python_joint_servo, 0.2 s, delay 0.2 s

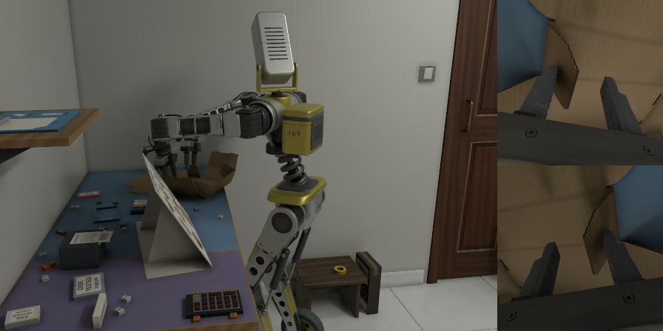R joints 85 26 -103 72 105 -68 39, 514 -99 63, -9 24 -97, 4 -97 -25, 48. L joints 86 23 -104 75 103 -65 51, 503 64 61, -6 -25 -97, 7 -97 25, 48. Torso joints 416. Base. Camera -650 1593 685, 43 -85 -29, -89 -45 -1
right.servo_j([1.483, 0.455, -1.790, 1.250, 1.826, -1.194, 0.676])
right.gripper.move(0.048)
left.servo_j([1.494, 0.407, -1.815, 1.308, 1.797, -1.133, 0.892])
left.gripper.move(0.048)
torso.move(0.416)
base.move(0.000, 0.000, 0.000)

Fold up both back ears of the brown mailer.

right.servo_j([1.493, 0.281, -1.863, 0.997, 1.813, -1.426, 0.624])
left.servo_j([1.509, 0.240, -1.895, 1.042, 1.861, -1.381, 0.803])
